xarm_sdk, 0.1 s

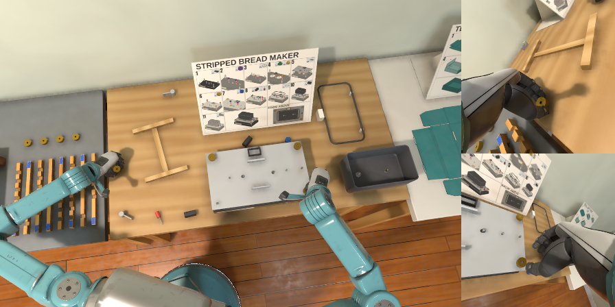R 560 -306 164, 0 0 -100, 97 -22 0, 34, tips 15 22 124, 24 72 126, 6 71 125. L 484 368 17, 0 0 -100, -99 12 0, 19, tips 15 -28 125, 24 -61 126, 7 -63 126. Base. Camera 268 -124 1195, 31 8 -95, 26 -97 0
right.set_servo_cartesian([560.3, -305.5, 164.4, -179.8, 0.2, 77.1])
right.set_gripper_position(305)
right.move_thumb(15.2, 22.0, 124.1)
right.move_index(23.7, 71.8, 125.6)
right.move_middle(6.2, 71.2, 125.1)
left.set_servo_cartesian([484.4, 368.1, 16.8, 179.9, 0.1, -96.8])
left.set_gripper_position(169)
left.move_thumb(15.0, -28.0, 124.9)
left.move_index(24.0, -61.0, 125.8)
left.move_middle(6.5, -63.3, 125.7)
base.move(0.0, 0.0, 0.0)

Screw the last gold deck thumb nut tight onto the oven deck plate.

right.set_servo_cartesian([560.4, -305.5, 164.4, -179.8, 0.2, 77.1])
right.set_gripper_position(306)
right.move_thumb(14.7, 21.5, 124.3)
right.move_index(23.9, 72.0, 126.0)
right.move_middle(6.3, 71.0, 125.0)
left.set_servo_cartesian([484.4, 368.1, 18.6, 179.8, 0.0, -96.8])
left.set_gripper_position(29)
left.move_thumb(16.5, -42.2, 120.9)
left.move_index(23.1, -57.1, 123.8)
left.move_middle(6.5, -58.8, 123.8)
base.move(0.1, 0.1, 0.0)
